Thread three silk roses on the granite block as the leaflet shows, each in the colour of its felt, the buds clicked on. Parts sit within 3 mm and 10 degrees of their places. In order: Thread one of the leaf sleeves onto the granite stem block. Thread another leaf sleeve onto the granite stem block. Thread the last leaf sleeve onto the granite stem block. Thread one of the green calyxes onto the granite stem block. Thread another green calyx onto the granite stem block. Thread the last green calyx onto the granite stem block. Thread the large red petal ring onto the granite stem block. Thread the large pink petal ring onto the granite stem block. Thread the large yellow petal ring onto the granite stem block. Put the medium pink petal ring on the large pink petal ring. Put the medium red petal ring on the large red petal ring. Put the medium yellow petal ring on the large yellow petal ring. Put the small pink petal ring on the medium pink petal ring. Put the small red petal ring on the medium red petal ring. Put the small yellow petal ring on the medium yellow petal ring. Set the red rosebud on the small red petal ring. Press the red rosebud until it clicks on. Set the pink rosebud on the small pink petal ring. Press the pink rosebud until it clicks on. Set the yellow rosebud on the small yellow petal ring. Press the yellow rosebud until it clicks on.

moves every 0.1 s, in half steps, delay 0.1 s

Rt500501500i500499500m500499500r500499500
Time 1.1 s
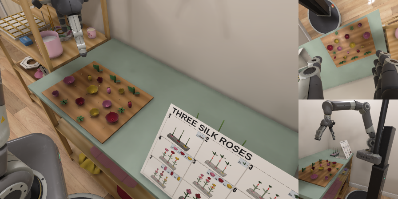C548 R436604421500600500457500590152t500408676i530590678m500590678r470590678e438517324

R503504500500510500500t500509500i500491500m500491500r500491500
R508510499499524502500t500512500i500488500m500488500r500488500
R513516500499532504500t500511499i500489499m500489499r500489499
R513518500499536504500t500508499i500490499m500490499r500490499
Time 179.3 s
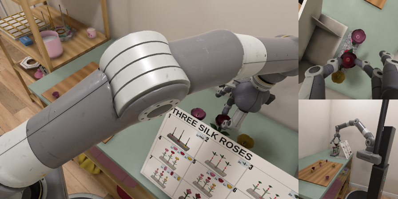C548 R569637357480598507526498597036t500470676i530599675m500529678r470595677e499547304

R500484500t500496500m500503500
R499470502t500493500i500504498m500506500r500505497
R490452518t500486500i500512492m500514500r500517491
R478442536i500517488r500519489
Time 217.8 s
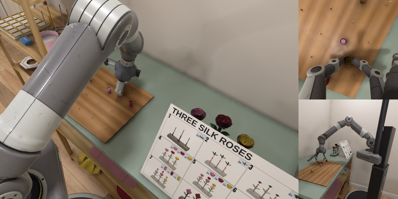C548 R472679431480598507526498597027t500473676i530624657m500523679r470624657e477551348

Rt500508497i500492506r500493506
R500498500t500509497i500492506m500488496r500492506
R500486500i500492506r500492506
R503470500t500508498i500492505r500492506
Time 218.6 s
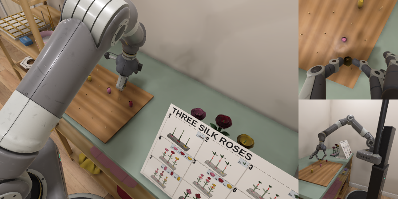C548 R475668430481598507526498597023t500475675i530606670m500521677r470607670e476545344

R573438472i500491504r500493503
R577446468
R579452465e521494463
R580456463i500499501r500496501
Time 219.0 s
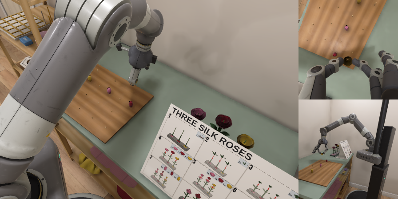C548 R491654424481598507526498596023t500475675i530596675m500521677r470598675e478540335

R581460459
R578460456
R580462455
R579466452
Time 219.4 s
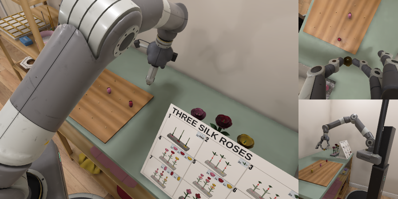C548 R508645415480598507526498597023t500475675i530595676m500521677r470594676e482539327

R579468449
R578468448
R577470445
R577472445
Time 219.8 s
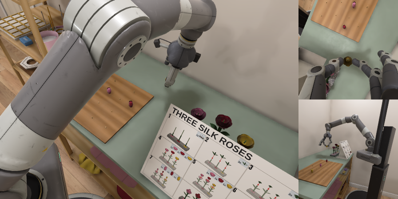C548 R526637404480598507526498597023t500475675i530595676m500521677r470594676e486540322

R577474442
R574476439
R574478437
R574480437
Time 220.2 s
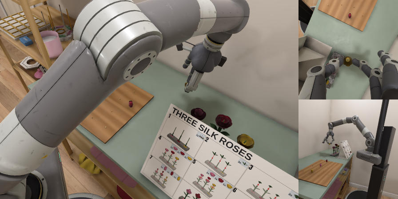C548 R543631391480598507526498597023t500475675i530595676m500521677r470594676e490542317

R572482435
R569484433
R567488429
R567490429
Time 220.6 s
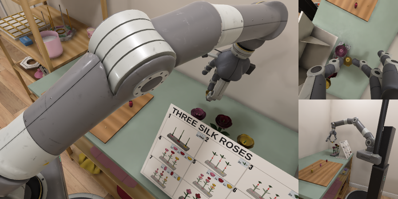C548 R560627376480598507526498596023t500475675i530595676m500521677r470594676e495546313

R566494425
R564500423
R561510424
R557522425
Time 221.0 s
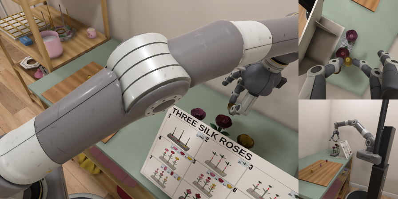C548 R575625360480598507526498597023t500475675i530595676m500521677r470594676e501552309

R548536433
R536550444
R521552465
R508544484e511512481
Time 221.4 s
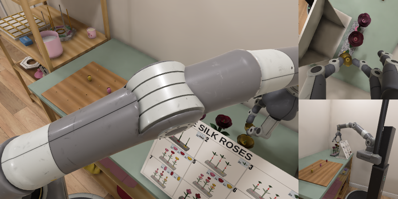C548 R585633345480598507526498596023t500475675i530595676m500521677r470594676e507560305

R501524496e504504485
Re501500496
hold
hold
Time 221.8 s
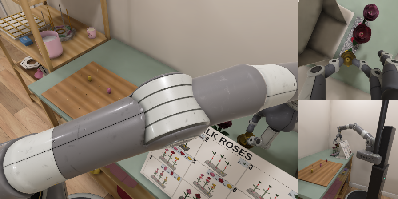C548 R587639343480598507526499596023t500475675i530595676m500521677r470594676e509562302

R502506501
R502514501
R499518502
R500518500
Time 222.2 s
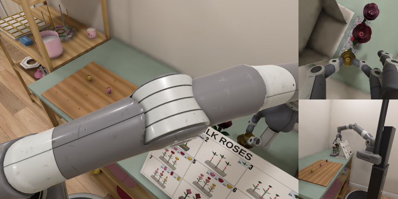C548 R587641343480598507526499596023t500475675i530595676m500521677r470594676e509563302

R500510500
hold
hold
R500506500
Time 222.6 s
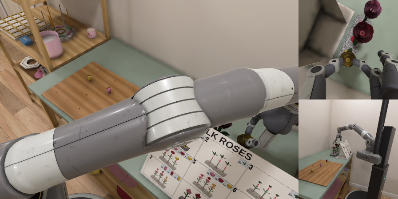C548 R587643343480598507526499596023t500475675i530595676m500521677r470594676e509563302

R500512500
R500510500
hold
hold
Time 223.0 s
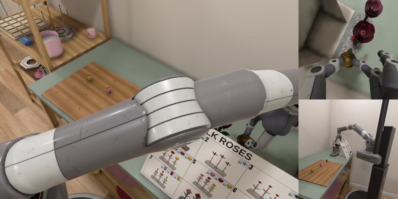C548 R587645343480598507526499596023t500475675i530595676m500521677r470594676e510564302

hold
hold
Rt500505498m500493498
R500498500t500501500m500499500
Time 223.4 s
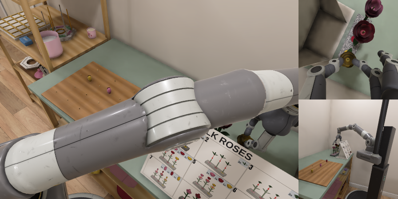C548 R587645343480598507526499596023t500475675i530595676m500521677r470594676e510564302

R500496500t500499500m500501500
R500494500t500497500m500502500
R500484500t500496500m500503500
R497470503t500494500i500505497m500506500r500506498
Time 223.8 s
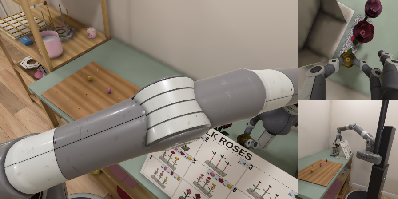C548 R587644343480598507526499597027t500473676i530595676m500524678r470594676e510564302

R489448517i500517491m500507500r500518491
R477434533i500522486m500505500r500518490
R459444555i500518488r500516490
R445466572i500514490r500514490
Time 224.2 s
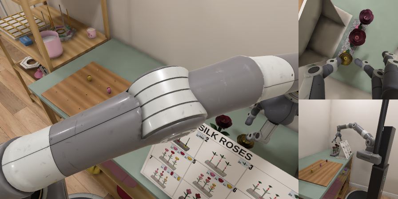C548 R585634347481598507526498596039t500468676i530609669m500530678r470608669e507559304

R435484578i500509493r500511492
R430496577i500506495r500508494
R427504575
R427510572r500502498
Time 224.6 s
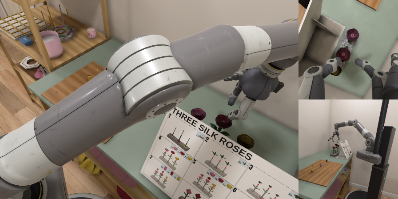C548 R571629363481598506526499597040t500467676i530623659m500530678r470623659e500550308

R424514569i500501499
R422516565
R419518563r500503497
R417522559
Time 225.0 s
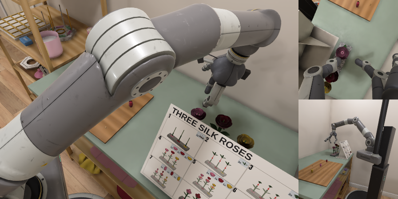C548 R553632379481598506526499596040t500467676i530624657m500530678r470622659e493543312

R417524556e478482508
R417526553
R415528549
R412530546
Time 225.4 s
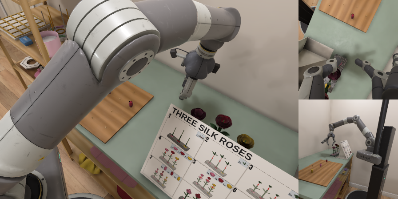C548 R535638391481598507526499596040t500467676i530624657m500531678r470622659e488539315

R412532543
R413536539
R412538536
R411540535
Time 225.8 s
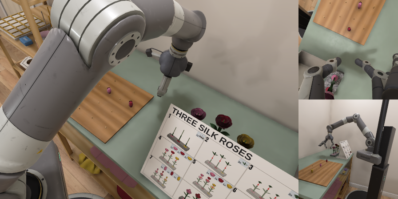C548 R515645401481598507526499596040t500467676i530624657m500531678r470622659e483536319

R413544529
R414548525
R421554520
R433558514
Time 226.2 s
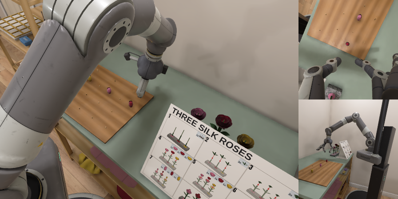C548 R495655408481598507526499596040t500467676i530624657m500531678r470622659e479535325

R455554510
R476544504
R490526499
hold
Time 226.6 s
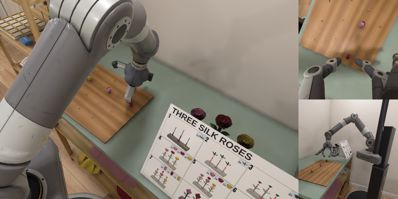C548 R484667410480598507526499597040t500467676i530624657m500531678r470622659e479538330

hold
hold
R500520500t500504500m500496500r500502498
R500538500t500505500m500495500
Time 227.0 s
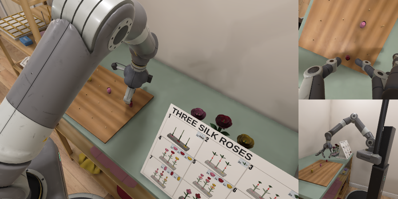C548 R484668410480598507526498597040t500467676i530624657m500531678r470622659e479538330

R500542500
R500534500t500504500m500495500r500503497
R501524498t500504500m500495500
R501516498t500504500m500495500
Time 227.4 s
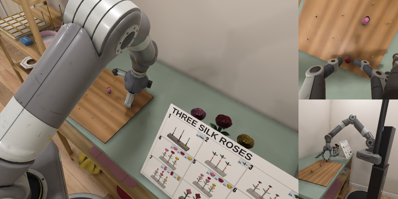C548 R484676410480598507526499597030t500472676i530624657m500526678r470621660e482543333

R500508500t500504500m500495500
Rt500504500m500495500
Rt500504500m500495500
Rt500504500m500495500
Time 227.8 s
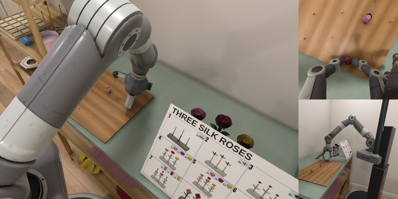C548 R484679410480598507526498597020t500476676i530624657m500520678r470621661e483544334

Rt500504500m500495500
Rt500499500m500499500
Rt500503499i500498502m500494498r500503497
Rt500507497i500494505m500489495r500499501
Rt500510497i500493506m500486494r500495504
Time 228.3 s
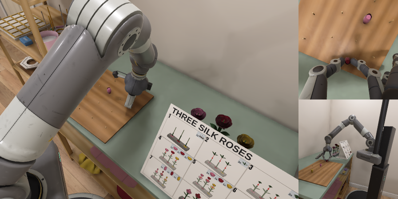C548 R484679410480598507526498597015t500478676i530624657m500516678r470620661e482544334

Ri500492506r500493506
R500498500t500510497i500492506m500487495r500492506
R500488500i500492506r500493505
R500476500i500492505r500495503
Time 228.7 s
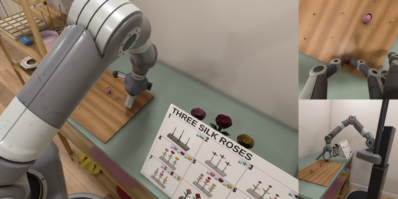C548 R484678410480598507526498597012t500480676i530615664m500515677r470613666e482544334

R498464499i500492505
R504454498i500492505r500501499
R525444498i500492505
R549438497i500492505
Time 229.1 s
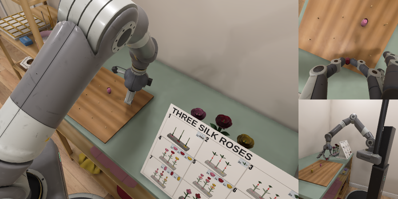C548 R485671410481598507526498596012t500480676i530606670m500515677r470603673e480540331

R570440491i500493504
R580446486
R585452480
R586456475
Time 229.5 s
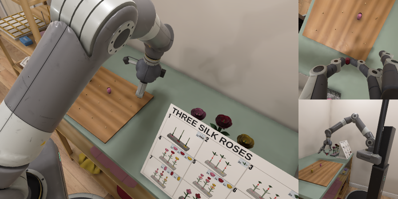C548 R499658408481598507526498597012t500480676i530598675m500515677r470603673e481537326

R587458471e523508475
R587460468
R583460463
R581462459
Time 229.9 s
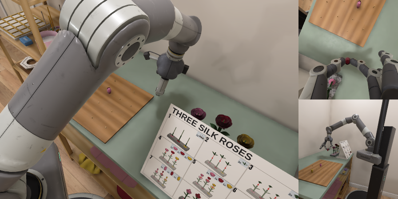C548 R518648402480598507526498597012t500480676i530597676m500515677r470603673e485538320

R580464455
R581464450
R579464446
R576466444
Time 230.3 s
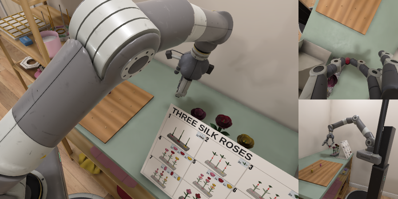C548 R536640392480598507526498597012t500480676i530597676m500515677r470603673e489540316

R571468440
R569470436
R568472431
R565476429
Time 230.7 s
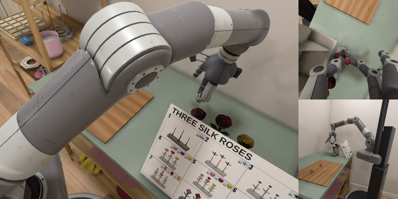C548 R553632379480598507526498596012t500480676i530597676m500515677r470603673e493542311

R557482428
R551490430
R536502444
R522512461
